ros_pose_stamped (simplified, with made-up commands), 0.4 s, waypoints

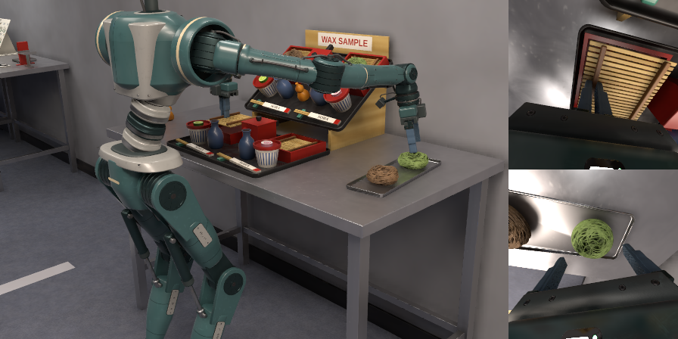R 575 -519 78, 10 -18 -98, 87 49 0, 104. L 422 194 78, 0 -1 -100, -2 -100 1, 7. Base. Camera -889 -1487 606, 61 72 -33, 75 -66 -3
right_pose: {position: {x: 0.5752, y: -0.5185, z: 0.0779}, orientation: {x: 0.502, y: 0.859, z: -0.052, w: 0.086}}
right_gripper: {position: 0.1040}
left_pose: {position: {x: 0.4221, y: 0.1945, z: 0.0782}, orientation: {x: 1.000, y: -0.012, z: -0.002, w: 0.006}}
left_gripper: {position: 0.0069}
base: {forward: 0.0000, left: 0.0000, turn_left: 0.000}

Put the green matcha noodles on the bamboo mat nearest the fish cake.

right_pose: {position: {x: 0.5755, y: -0.5172, z: 0.0626}, orientation: {x: 0.503, y: 0.858, z: -0.052, w: 0.088}}
left_pose: {position: {x: 0.4225, y: 0.1949, z: 0.0697}, orientation: {x: 1.000, y: -0.017, z: -0.001, w: 0.005}}
left_gripper: {position: 0.0004}
base: {forward: -0.0001, left: 0.0002, turn_left: 0.000}
